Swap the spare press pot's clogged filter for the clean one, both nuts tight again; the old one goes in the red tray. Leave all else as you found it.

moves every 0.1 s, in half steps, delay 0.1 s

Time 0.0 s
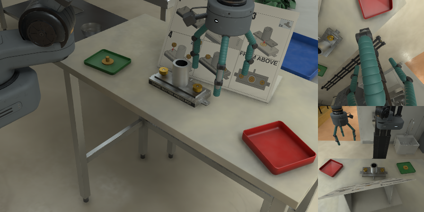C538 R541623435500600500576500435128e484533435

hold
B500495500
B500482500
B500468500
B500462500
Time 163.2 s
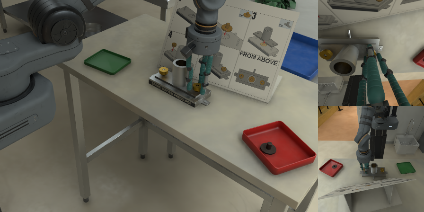C538 R537668492500600500596500528037e500554468

R500500500500382500500
R500500500500382500500
R500500500500382500500
R499500498501390502462
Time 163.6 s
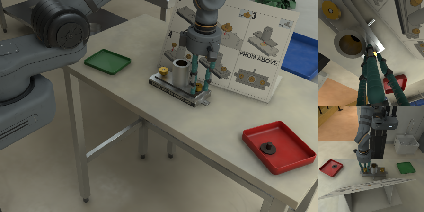C538 R537668492500600500540500592037e501554466

R499500498501430502500
hold
R501500502
hold
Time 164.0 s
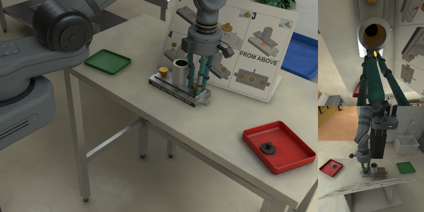C538 R537668492499600500498500600031e502554466

hold
hold
hold
R499500498500508500500
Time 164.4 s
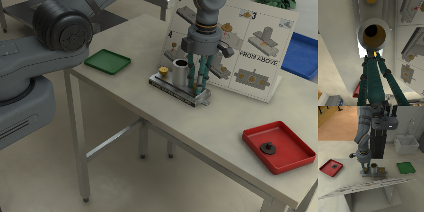C538 R537668492499600500499500600029e502554466

R499500498500548500500
R499500498499594498500
R500500500499616498500
R500500500499618498500
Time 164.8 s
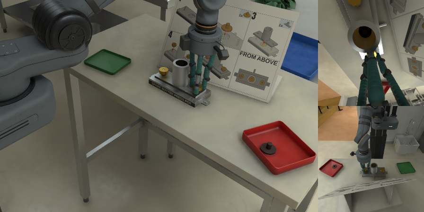C538 R537668492500600500544500590029e501554466

R500500500497618499500e489502512
R500500500498618501500
R500500500497618499500
R500500500497618499500
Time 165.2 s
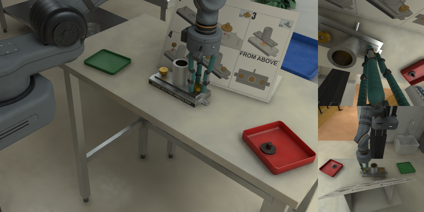C538 R537668492500600500597500523029e500555468

R500500500498618501500
R500500500498618501500
R500500500498618501500
R500500500498618501500
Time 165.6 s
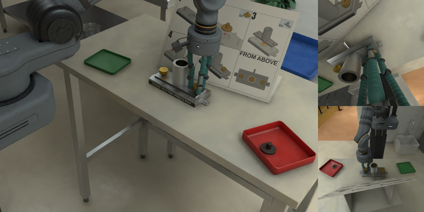C538 R537668492500600501579500439029e498555469

R500500500498620501500
R500500500498618501500
R500500500498618501500
R500500500498618501500e488514508
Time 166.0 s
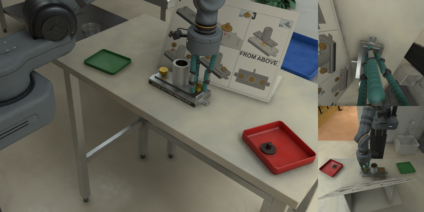C538 R537668492500600501503501400029e496557470

R500500500498618501500
R500500500498618501500
R501500502498618501500
R501500502498618501500
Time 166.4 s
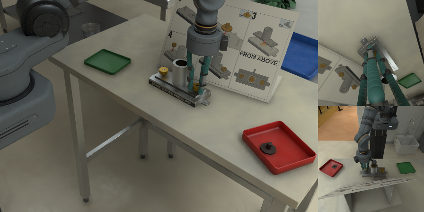C538 R537668492500600500424500435029e494559471

R501500502498618501500
R501500502498618501500
R501500502498618501500
R501500502498618501500
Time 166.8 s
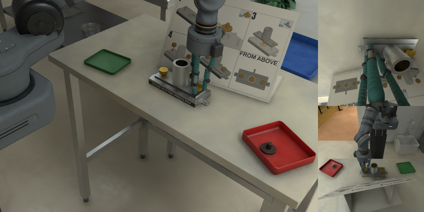C538 R537668491500600500401500517029e492561472

R501500502498618501500
R501500502498610501500
R501500502498570501500
R501500502498526501500
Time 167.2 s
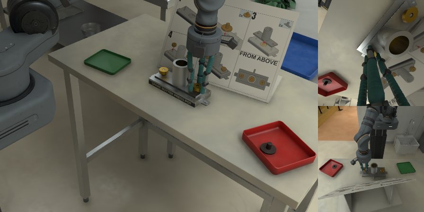C538 R537668491500600501445499583029e491563472

hold
hold
R501500502498498501510
R501500502498498501508
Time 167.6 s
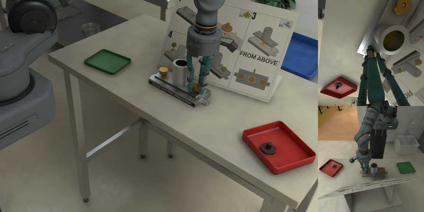C538 R537668491500600501449500586029e491563472

hold
R500500500
R500500500500492500500
R500500500500450500500
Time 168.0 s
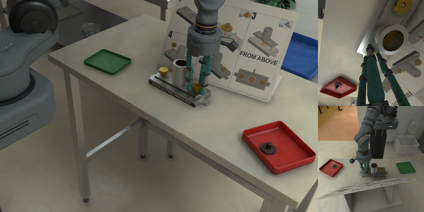C538 R538668492500600500448500586037e491563472

R499500498500406500500
R499500498501386502500
R500500500501382502500
R500500500502382499500
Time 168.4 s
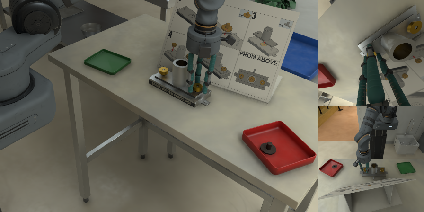C538 R537668492500600500406500534037e493561472

R500500500502382499500
R500500500501382502500
R500500500501380502500
R500500500501382502500
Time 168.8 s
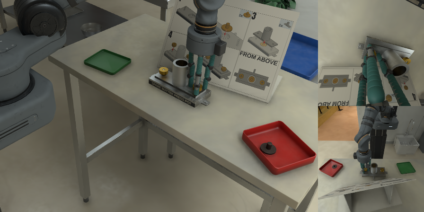C538 R537668492500600500414500449037e495559471

R498500501503382501500
R500500500502382499500
R499500498500382500500
R499498498500380500500
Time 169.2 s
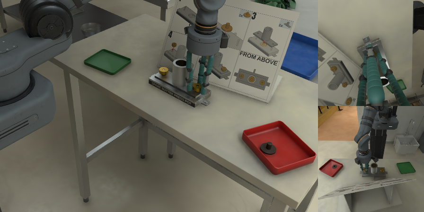C538 R537668492500600500485500401037e496557471

R500500500501382502500
R500500500501382502500
R502500499501382502500
R500500500501382502500
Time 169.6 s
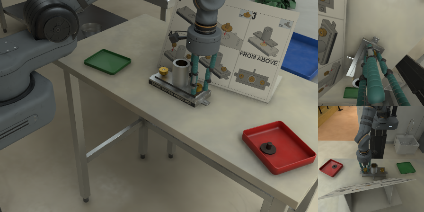C538 R537668492500600500568500427037e498556469

R500500500501384502500
R500500500503384501500
R499500498503382501500
R499500498500382500500
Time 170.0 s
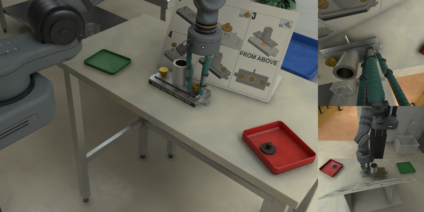C538 R537668492500600500600500506037e500555468

R500500500500382500500
R500500500501382502500
R500500500501382502500
R500500500502382499500e500498500
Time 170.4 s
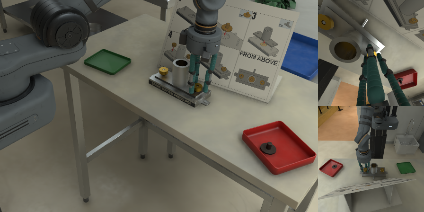C538 R537668492499600500559501581037e501555466

R500500500502390499463
R498500501500432500500
R500500500500476500500
hold
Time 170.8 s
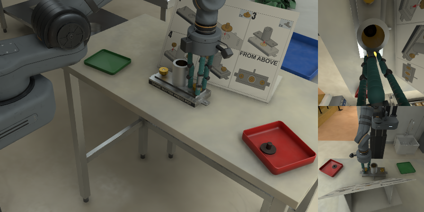C538 R537668492500600500498500600031e501554466

hold
hold
hold
hold
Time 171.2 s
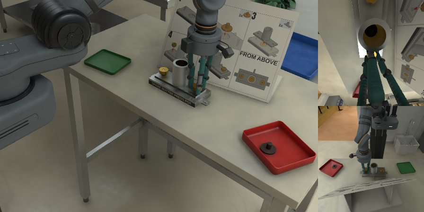C538 R537668492500600500499500600029e501554466

R499500498500508500500
R499500498500548500500
R499500498498594501500
R500500500498616501500
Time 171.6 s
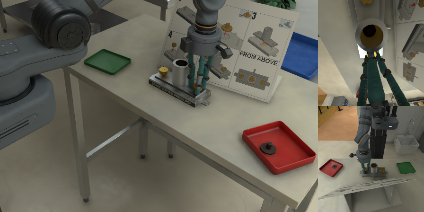C538 R537668492500600500523500597029e501554467

R500500500498618501500
R500500500498618501500
R500500500498618501500
R500500500498618501500
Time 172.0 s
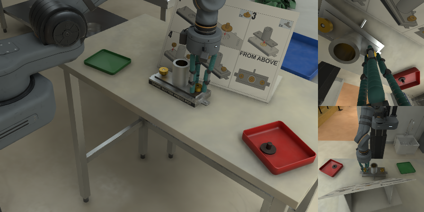C538 R537668492500600500590500544029e500555468

R500500500498618501500
R500500500498618501500
R500500500498618501500
R500500500498618501500
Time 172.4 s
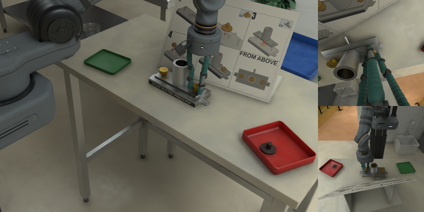C538 R537668492500600501591500458029e498555469

R500500500498618501500
R500500500498620501500
R500500500498618501500
R500500500498618501500
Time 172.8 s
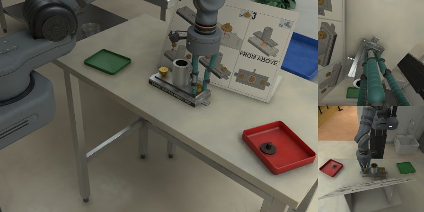C538 R537668492500600500525500403029e497557470

R500500500498618501500
R500500500498618501500
R500500500498618501500
R500500500498618501500
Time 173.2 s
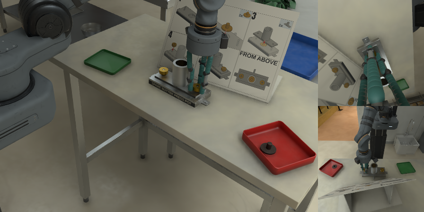C538 R537668492500600500441500419029e495558471

R500500500498618501500
R501500502498618501500
R501500502498618501500e489518506
R501500502498618501500
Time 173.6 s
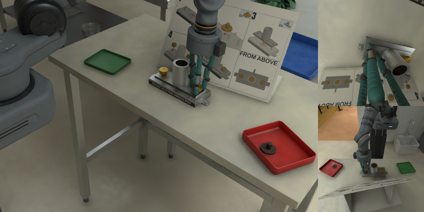C538 R537668491500600500400500495029e493561472

R501500502498618501500
R501500502498618501500
R501500502498610501500
R501500502498570501500
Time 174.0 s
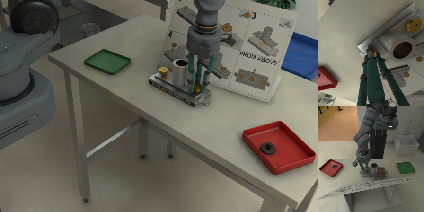C538 R537668491500600501432499574029e491563472

hold
R501500502498504501500
hold
hold
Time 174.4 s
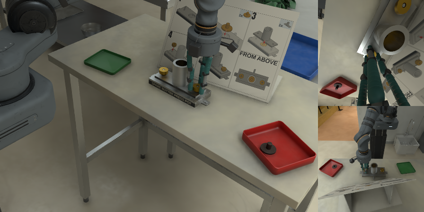C538 R537668491500600501450499586029e491564472

R501500502498498501510
R501500502498498501508
hold
hold
